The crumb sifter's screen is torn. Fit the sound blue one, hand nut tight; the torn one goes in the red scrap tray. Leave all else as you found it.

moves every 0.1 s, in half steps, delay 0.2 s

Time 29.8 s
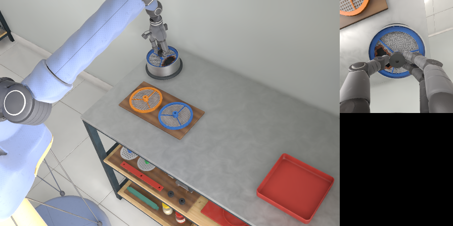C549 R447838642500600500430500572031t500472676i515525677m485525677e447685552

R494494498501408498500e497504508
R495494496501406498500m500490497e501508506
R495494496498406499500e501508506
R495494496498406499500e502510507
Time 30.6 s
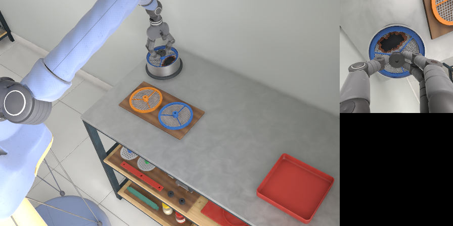C549 R447838642500600500421500439031t500472676i515525678m485525677e445683553

R496494495501406498500e504510505
R496494495501408498500e504508505
R496494495498406499500e501508506
R496494495498406499500e502510504
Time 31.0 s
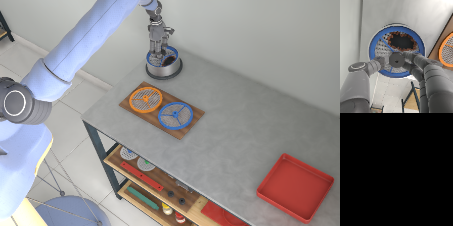C549 R447838642500600500473500404031t500472676i515525678m485525677e445683553

R496494495500406500500e503508502
R499494494500406500500e503506502
R499494494501406498500e502508504
R499494494501408498500e502508504
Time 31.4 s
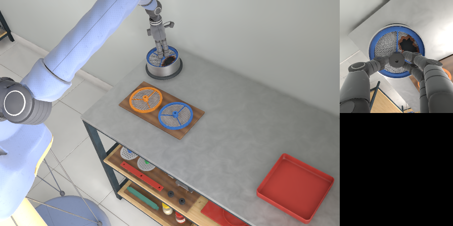C549 R447838642500600500545500411031t500472676i515525678m485525677e445683553

R499494494498406499500e504510505
R498494496498406499500e504510505
R500494497500406500500e502508504
R500494497500432500500e502506504
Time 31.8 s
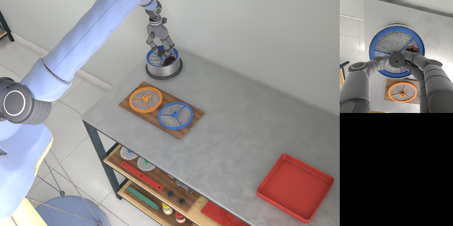C549 R447838642500600500593500463031t500472676i515525678m485525677e445683553

R500494497500472500500
hold
hold
Rt500512496i500491497m500493498e508514499
